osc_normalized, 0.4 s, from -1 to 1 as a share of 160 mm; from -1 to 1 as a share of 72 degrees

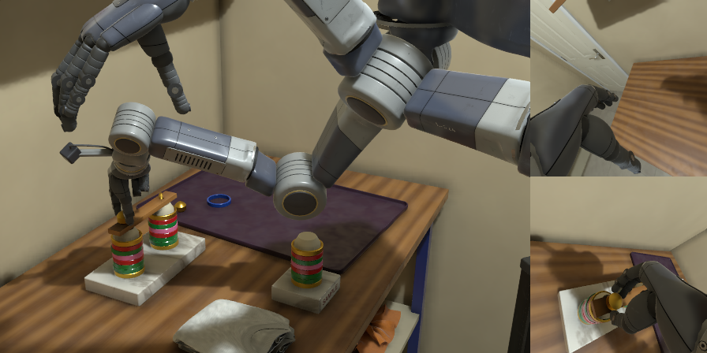R 493 -510 156, 0 0 -100, 4 -100 0, 26, tips 9 27 124, 24 69 125, 6 67 124, -10 43 56, -22 42 51. L 512 -39 509, 0 0 -100, -100 0 0, 96, tips 15 12 123, 21 -106 124, 4 -106 125, -13 -107 122, -28 -104 102. Base. Camera 571 643 721, -27 -88 -40, -95 30 -1

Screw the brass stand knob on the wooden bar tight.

[0.004, 0.001, -0.003, 0.000, 0.002, 0.040, 0.43, 0.009, -0.006, 0.000, 0.000, 0.000, 0.000, 0.000, 0.005, 0.007, 0.002, -0.004, 0.022, -0.003, 0.000, 0.019, 0.003, 0.000, -0.001, 0.000, 0.000, 0.000, -1.00, 0.000, 0.000, 0.000, 0.000, 0.000, 0.000, 0.000, 0.000, 0.000, 0.000, 0.000, 0.000, 0.000, 0.000, 0.000, 0.000, 0.000, 0.000]
